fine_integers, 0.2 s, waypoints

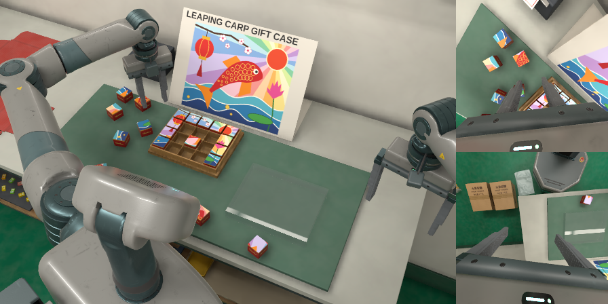R 579 -160 1051, 0 0 -100, -12 99 0, 128. L 528 615 887, 0 -1 -100, 94 -34 0, 53. Base. Camera -91 -339 1921, 46 47 -75, 71 -70 -1
57861,-15967,105102,1919,-31314,21,12800,52764,61465,88724,25670,17990,-117,5297,0,0,0

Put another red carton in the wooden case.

57866,-15977,105104,1917,-31307,19,12800,52976,67383,87859,22854,21516,-16,4997,13,-17,-3
